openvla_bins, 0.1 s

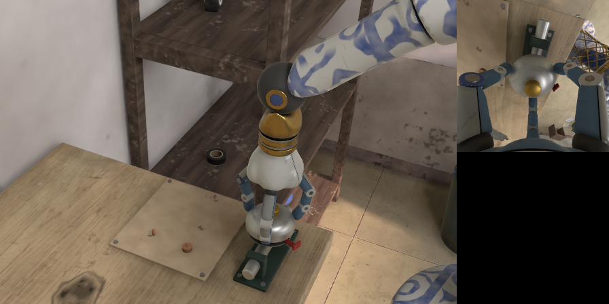R 71 110 1025, -3 80 60, 74 42 -53, 76, tips 0 -47 146, 40 23 146, -39 23 146. Camera 784, 3 -81 -59

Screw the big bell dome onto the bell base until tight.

129 128 127 127 160 152 110 128 128 128 128 128 128 128 128 128
